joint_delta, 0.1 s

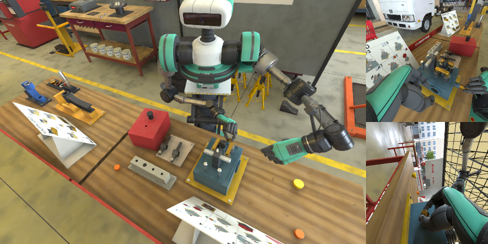R joints 1 13 -64 116 -49 -38 6, 339 148 868, 81 6 -59, 25 87 43, 5, tips 19 32 124, 16 59 125, 7 45 62, -10 43 56, -22 42 50. L joints 66 46 -37 65 107 -103 -30, 504 274 1041, -47 -27 -84, -51 86 0, 12, tips 15 -28 124, 15 -66 126, 6 -43 74, -10 -40 66, -22 -39 60. Torso joints 276. Base. Camera 939 73 1647, -66 -19 -73, -17 98 -10

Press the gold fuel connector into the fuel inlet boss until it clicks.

R501500502499501500500504t500497500i499501499m500500501r500500500l500500500 L501499500499500500500499t500500500i500500500m500500500r500500499l500500500 B500500500
